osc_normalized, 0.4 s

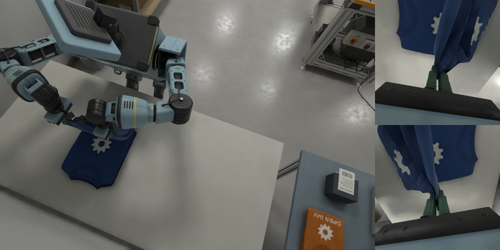R 496 -114 228, 4 -1 -100, 100 -2 4, 7. L 498 101 228, 3 0 -100, -100 0 -3, 6. Base. Camera 779 500 1159, -42 -8 -91, -28 96 4

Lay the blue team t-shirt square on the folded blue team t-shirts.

[0.256, -0.001, -0.252, 0.004, 0.119, -0.005, 0.88, 0.252, -0.003, -0.253, 0.003, 0.110, 0.000, 0.88, 0.000, 0.000, 0.000]
